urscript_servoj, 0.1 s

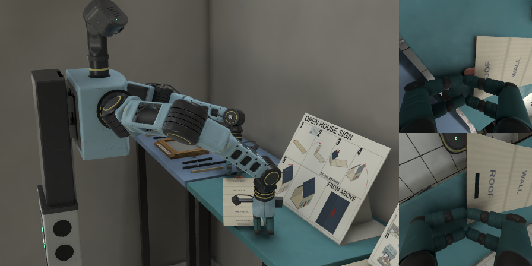R joints -55 110 21 98 -60 43 115, 443 -376 3, 11 30 -95, 35 88 32, 0, tips 19 -5 108, 19 8 108, -19 7 108, -19 -7 108. L joints 70 19 -84 65 -90 75 -69, 526 32 2, -12 -29 -95, -35 -88 32, 0, tips 19 3 108, 19 -9 110, -19 -7 108, -19 7 108. Torso joints 724. Base. Camera -225 -1735 764, 32 90 -29, 94 -33 -1
servoj([-0.9567, 1.9276, 0.3625, 1.7064, -1.0549, 0.7566, 2.0158]) # right
rq_move(255) # right
set_thumb([0.019, -0.005, 0.108]) # right
set_index([0.019, 0.008, 0.108]) # right
set_middle([-0.019, 0.007, 0.108]) # right
set_ring([-0.019, -0.007, 0.108]) # right
servoj([1.2239, 0.3230, -1.4598, 1.1300, -1.5623, 1.3049, -1.2044]) # left
rq_move(255) # left
set_thumb([0.019, 0.003, 0.108]) # left
set_index([0.019, -0.009, 0.110]) # left
set_middle([-0.019, -0.007, 0.108]) # left
set_ring([-0.019, 0.007, 0.108]) # left
set_torso([0.724])
set_base([0.000, 0.000, 0.0000])

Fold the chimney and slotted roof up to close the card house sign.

servoj([-0.9793, 1.9367, 0.3655, 1.6972, -1.0120, 0.7280, 1.9895]) # right
set_thumb([0.019, -0.004, 0.108]) # right
set_index([0.019, 0.007, 0.107]) # right
set_middle([-0.019, 0.007, 0.107]) # right
set_ring([-0.019, -0.007, 0.107]) # right
servoj([1.2109, 0.3221, -1.4545, 1.1286, -1.5563, 1.2885, -1.2121]) # left
set_thumb([0.019, 0.004, 0.108]) # left
set_index([0.019, -0.006, 0.107]) # left
set_middle([-0.019, -0.006, 0.108]) # left
set_ring([-0.019, 0.006, 0.108]) # left
set_base([0.000, 0.000, 0.0006])
